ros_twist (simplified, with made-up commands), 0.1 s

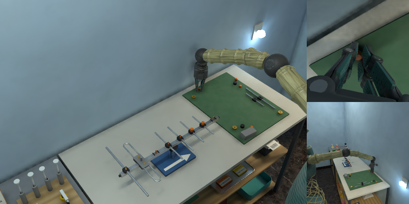R 983 -488 831, 0 0 -100, -83 -56 0, 12. Base. Camera 51 966 2231, 50 -55 -67, -74 -67 0

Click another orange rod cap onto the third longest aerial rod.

twist: {linear: {x: -0.007, y: 0.019, z: 0.100}, angular: {x: 0.00, y: 0.00, z: 0.00}}
gripper: {position: 0.000}
cmd_vel: {linear: {x: 0.000, y: 0.000}, angular: {z: 0.00}}
